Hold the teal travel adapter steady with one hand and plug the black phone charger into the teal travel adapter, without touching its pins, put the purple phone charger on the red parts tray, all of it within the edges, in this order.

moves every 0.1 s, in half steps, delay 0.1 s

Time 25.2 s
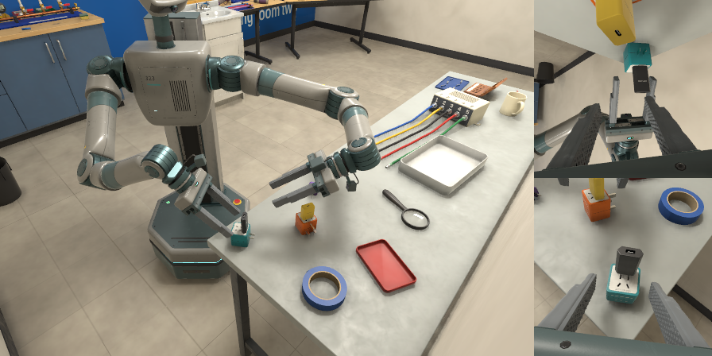C539 R474671407566574489484500401076e362658452 L503652418413548491514506401062e564625509

R471450507 L557490579510454482500
R474448507500500500507 L558498580510456482503
R475448505 L558506580510456482500
R476446506e496476492 L558514580510456482500
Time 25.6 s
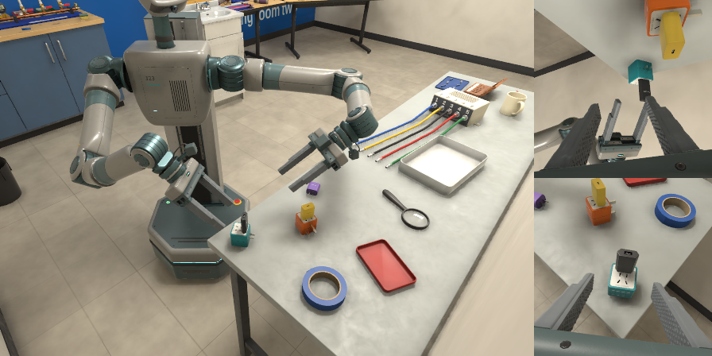C539 R469662408566574488483500401083e359653449 L514650432425559470543509410065e572617540

R476448506 L558522580511454481500
R476448506500500500505 L558530583511454481503e495472624
R476448506 L558536583513456482500e488470620
R476446503 L561544583511456483500e483472614
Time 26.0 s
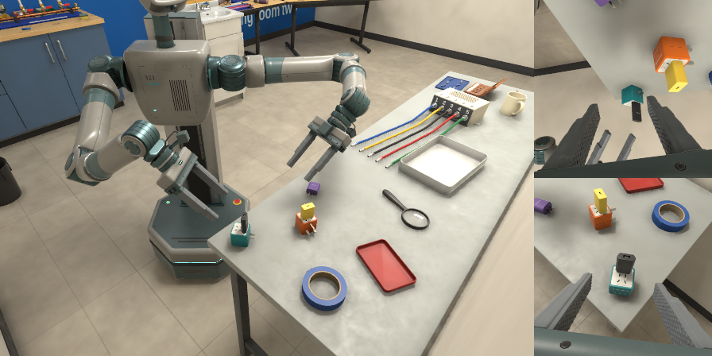C539 R466654408566574489483500401088e357650448 L524655445442568456566508426068e572611562

R476446503 L561552583511456483500e477460608
R478448505 L561556583510454482504e472454602
R483464504 L558560577511454481500e472452586
R489480504500500500503 L550564565511456481500e476454563
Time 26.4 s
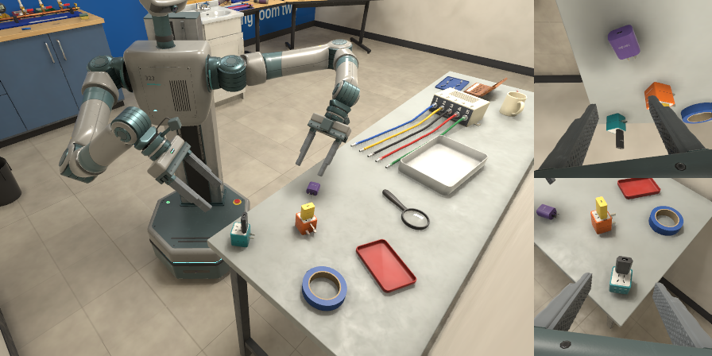C539 R462645409566574488483500401088e356645446 L535664458462576447584505446072e567604580

L532574537509468486500e489470522
R499498502 L515578510505482491500e503492487
L504560495
hold
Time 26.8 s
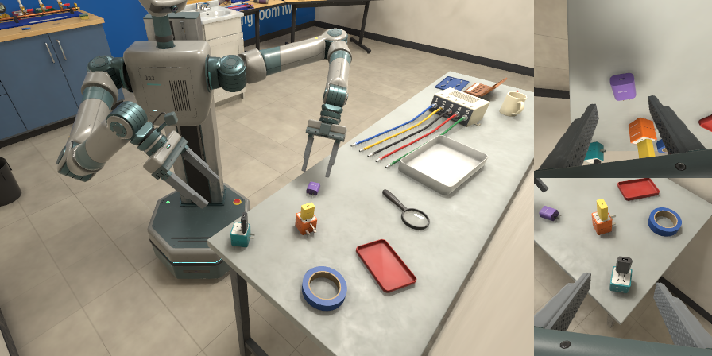C539 R461644409566574489483500401091e356644446 L540676464477581445592501462072e566601582

L497510500
hold
hold
hold
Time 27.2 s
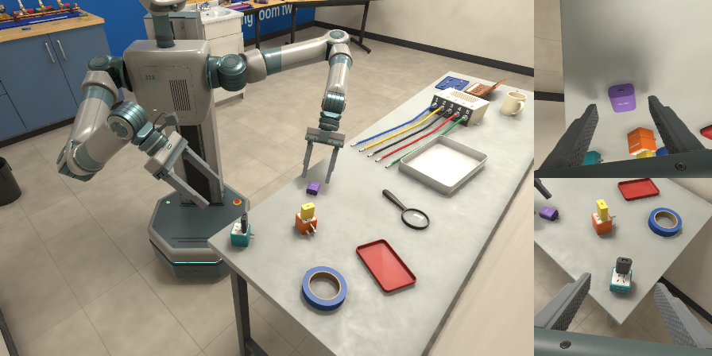C539 R462644409566574489483500401091e356645446 L540679463478581446593500462072e567601582

hold
hold
L495516488500498500500
L489532475
L489538473
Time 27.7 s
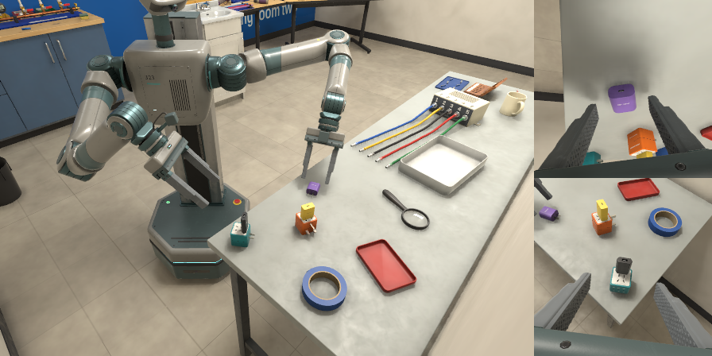C539 R462644409566574489483500401091e356645446 L540680462478581446593500462072e567601581

L490530478
hold
hold
hold
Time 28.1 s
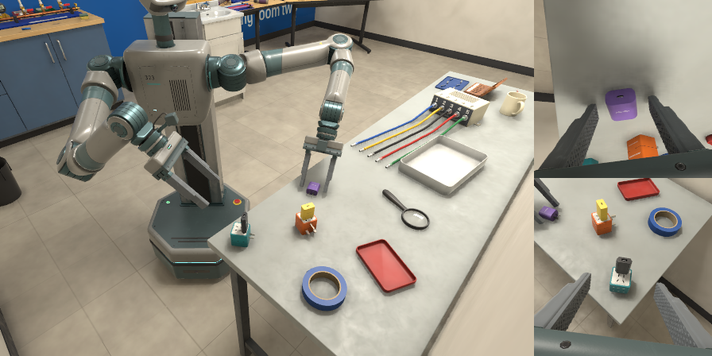C539 R462644409566574489483500401091e356645446 L539685459478581446593500463072e569603575

L499498502500500500481
hold
hold
hold
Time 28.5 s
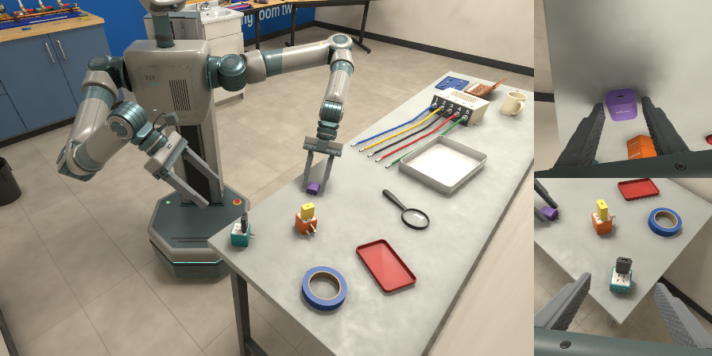C539 R462644409566574489483500401091e356645446 L539685459478581446593500463053e569603575

L499498502498500499460
L499498502498500499460
L499498502500500500490
L499498502501500498490
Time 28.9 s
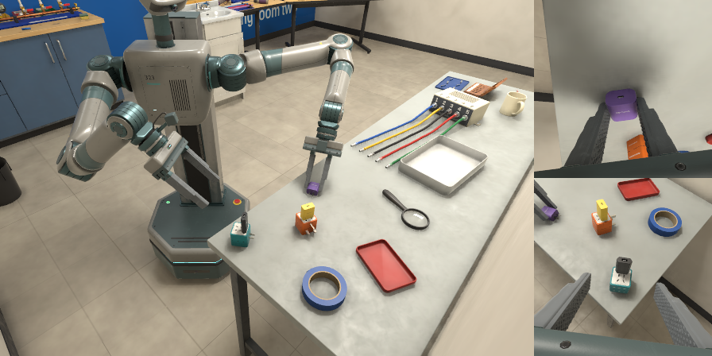C539 R462644409566574489483500401091e356645446 L539685459478581445593500463038e569603575

L499498502501500498490
hold
hold
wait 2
L500462497
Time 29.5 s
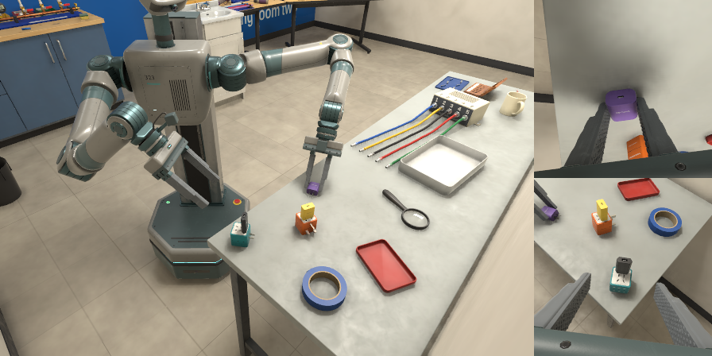C539 R462644409566574489483500401091e356645446 L539685459478581446593500463038e569603575

L503428490500498500500
L518412463500488500500
L533424433500478500500
L550450401499468502500
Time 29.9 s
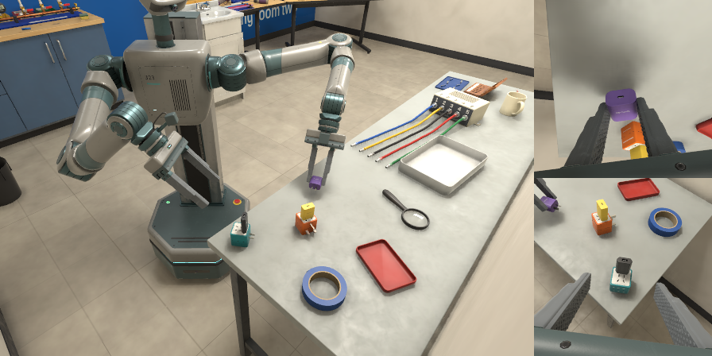C539 R462644409566574489483500401091e356645446 L540675455480581445594500466038e569602575

L559472383497462500500
L566486375498460499500
L566490375498460499500
L567492374498458499500
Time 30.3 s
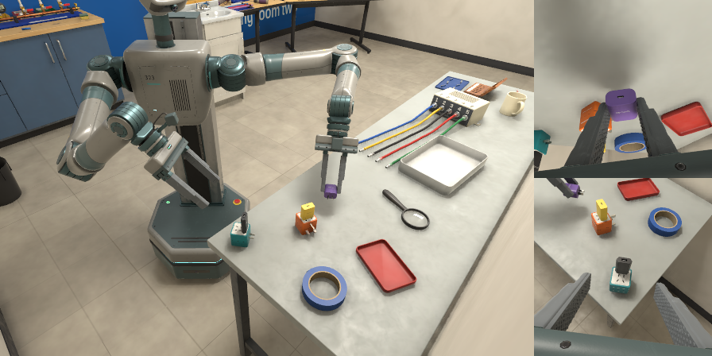C539 R462644409566574489483500401091e356645446 L552671434493581442599501488038e572610557

L567494374498458499500
L567494374497458497500
L569494375498458496500
L567492376498458496500
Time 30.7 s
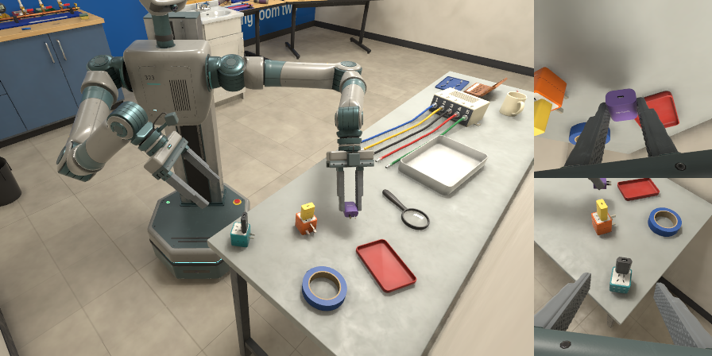C539 R462644409566574489483500401091e356645446 L563670413506581442599501511038e572619536

L567492376498458499500e470540362
L567494376498458499500e459536359
L565498379498460499500e451530359
L552522400498466496500e453528379
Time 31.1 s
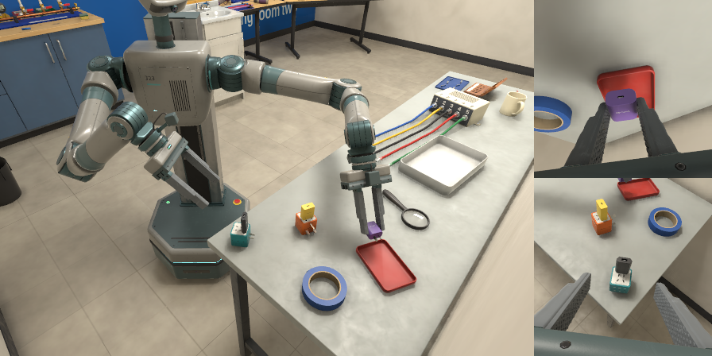C539 R462644409566574488483500401091e356645446 L574670392519582445594501534038e566625514

L538546427498476496500
L523544460498486496500
hold
hold
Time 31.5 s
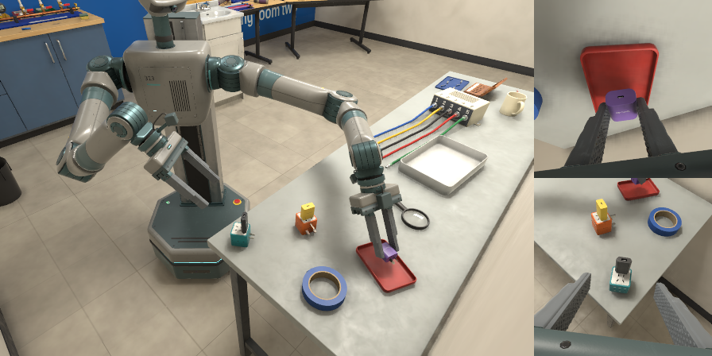C539 R462644409566574489483500401091e356645446 L579676382525581448590500544038e561628504

hold
hold
hold
hold
L496516502
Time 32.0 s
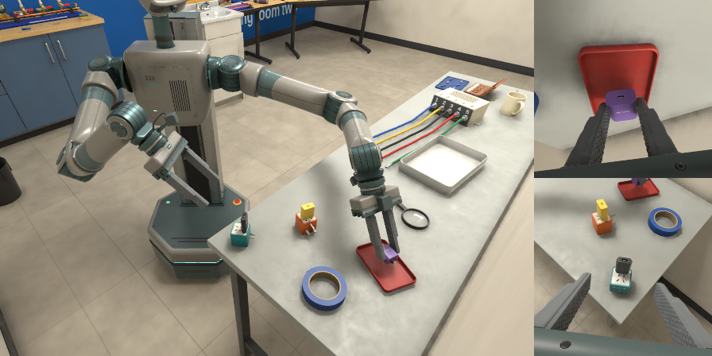C539 R462644409566574489483500401091e356645446 L579677382526581447590500544038e561629503

L493534502
L493544502
L496536502
L497520503
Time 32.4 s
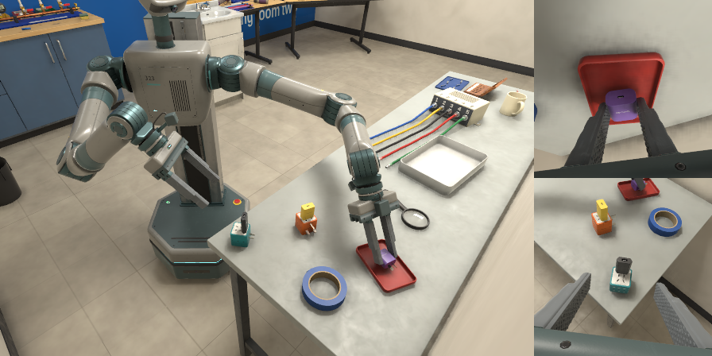C539 R462644409566574489483500401091e356645446 L579683382526581447590500544038e561631503

L497506503500500500519
L497500503
hold
hold
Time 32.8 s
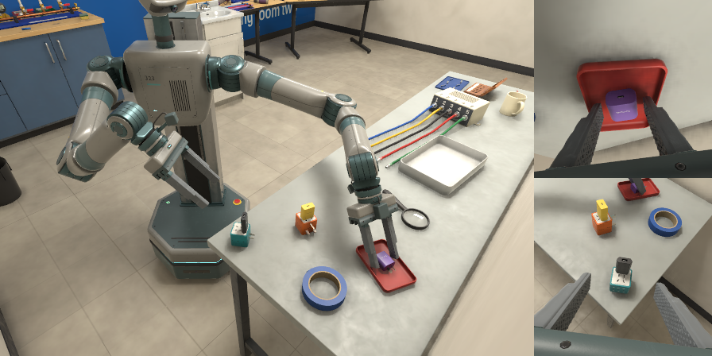C539 R462644409566574489483500401091e356645446 L579684382526581448590500544057e561631503

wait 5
L496494502
hold
hold
L499496502
hold
